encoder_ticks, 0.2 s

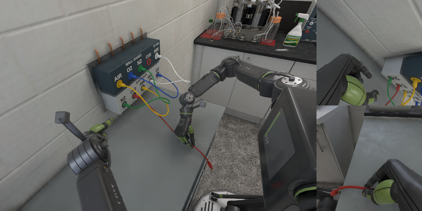R joints 75 56 -98 108 124 -47 -24, 339 -105 32, -52 24 -82, 42 91 0, 0, tips 15 40 125, 16 54 126, 6 45 63, -11 43 56, -22 42 51. L joints 108 42 -107 83 -57 35 -91, 622 82 284, 5 -96 -27, -77 -21 60, 17, tips 15 -24 124, 15 -69 125, 7 -43 74, -10 -40 66, -21 -39 59. Torso joints 418. Base. Camera 306 371 694, 28 -69 -66, -94 -35 -4
2899,2680,935,3275,3458,1511,1772,0,15,40,125,16,54,126,6,45,63,-11,43,56,-22,42,51,3278,2528,833,2993,1395,2441,1018,17,15,-24,124,15,-69,125,7,-43,74,-10,-40,66,-21,-39,59,418,0,0,2048

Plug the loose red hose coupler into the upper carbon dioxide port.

2882,2673,935,3261,3457,1516,1757,0,18,63,116,21,30,116,6,45,63,-11,43,55,-22,41,51,3278,2528,833,2994,1395,2441,1018,17,15,-24,124,15,-69,125,7,-43,74,-10,-41,65,-21,-39,59,418,0,0,2048
